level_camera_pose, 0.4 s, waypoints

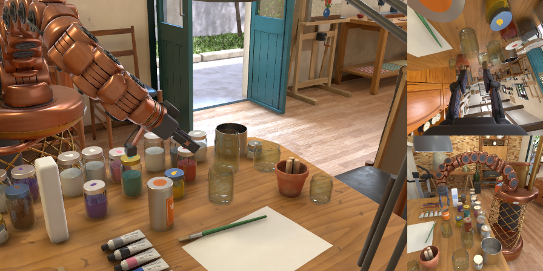R -36 398 901, 58 67 46, -51 -14 85, 34. Camera 593, 0 39 92, 100 0 0
R491600475558567546449486585034

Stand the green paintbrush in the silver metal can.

R495622446562573529458499591034
